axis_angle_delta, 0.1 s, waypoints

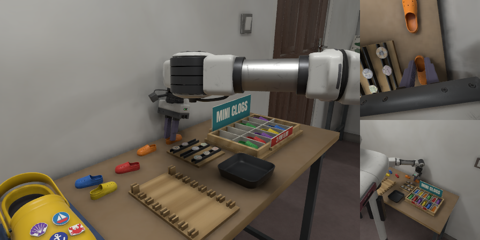R 797 -234 27, 8 23 -97, 94 -35 0, 21. Base. Camera 403 514 385, 40 -85 -33, -91 -41 -3

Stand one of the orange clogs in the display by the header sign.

position: 0.0 0.0 1.5; rotation: -0.41 -0.86 0.29 0.2; gripper: 0.0
base: 0.1 0.0 0.0
